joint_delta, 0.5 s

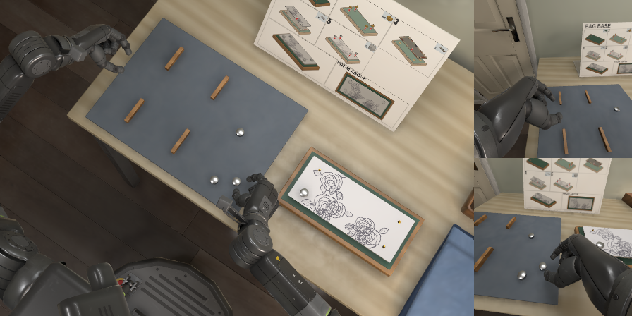R joints 55 37 -76 120 18 -67 108, 451 -12 47, 11 55 -83, 98 -19 0, 16, tips 15 25 124, 15 69 125, 7 43 75, -10 40 66, -22 39 59. L joints 26 60 -1 106 71 -71 44, 506 358 192, 15 -55 -82, -96 -27 0, 17, tips 15 -25 125, 15 -69 125, 6 -43 74, -10 -40 66, -21 -39 59. Torso joints 269. Base. Camera 165 -166 1498, 22 14 -97, 57 -82 1

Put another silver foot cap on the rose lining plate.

R485466492463473507504501t500501500i500499500m500500500r500500500l500500500 Lt500500500i500500500m500500499r500501500l500500500 B500500500
